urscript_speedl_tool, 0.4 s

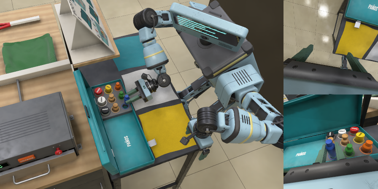R -21 1188 771, -87 35 -35, -37 0 93, 26. L 266 1049 467, 0 100 0, -35 0 94, 110. Base. Camera 1278, 4 83 56, 100 -5 0

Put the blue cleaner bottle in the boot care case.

speedl(in_tool([-0.033, -0.006, 0.029, 0.00, 0.00, 0.00]), a=5) # right
rq_move(208) # right
speedl(in_tool([0.000, 0.000, 0.000, 0.00, 0.00, 0.00]), a=5) # left
rq_move(0) # left
set_base([0.000, 0.000, 0.000])
